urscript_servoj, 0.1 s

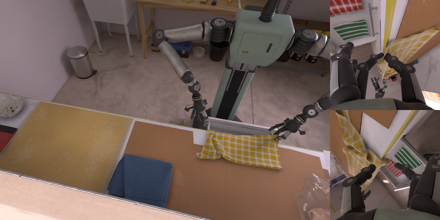R joints 82 75 -118 129 -22 -23 -98, 454 -218 894, 45 39 -80, -61 -52 -59, 44, tips 0 -32 145, 23 101 131, 0 31 146, -23 101 131. L joints 79 78 -117 122 -18 -9 -69, 458 237 883, 41 -49 -77, 89 2 46, 0, tips 0 7 145, 23 -77 145, 0 -9 148, -23 -77 146. Torso joints 787. Base. Camera 1230 -285 1979, -59 -14 -79, -23 97 1
servoj([1.4316, 1.3026, -2.0610, 2.2440, -0.3830, -0.3980, -1.7156]) # right
rq_move(165) # right
set_thumb([0.000, -0.032, 0.145]) # right
set_index([0.023, 0.101, 0.131]) # right
set_middle([0.000, 0.031, 0.146]) # right
set_ring([-0.023, 0.101, 0.131]) # right
servoj([1.3704, 1.3611, -2.0342, 2.1377, -0.3174, -0.1630, -1.1976]) # left
rq_move(255) # left
set_thumb([0.000, 0.007, 0.145]) # left
set_index([0.023, -0.077, 0.145]) # left
set_middle([0.000, -0.009, 0.148]) # left
set_ring([-0.023, -0.077, 0.146]) # left
set_torso([0.787])
set_base([0.000, 0.000, 0.0000])

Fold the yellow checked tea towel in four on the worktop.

servoj([1.3637, 1.3438, -2.0842, 2.2441, -0.2167, -0.3760, -1.8388]) # right
rq_move(166) # right
set_index([0.023, 0.104, 0.128]) # right
set_middle([0.000, 0.031, 0.147]) # right
set_ring([-0.023, 0.103, 0.128]) # right
set_thumb([0.000, -0.005, 0.140]) # left
set_index([0.023, -0.077, 0.146]) # left
set_middle([0.000, 0.013, 0.138]) # left
set_base([0.000, 0.000, -0.0002])
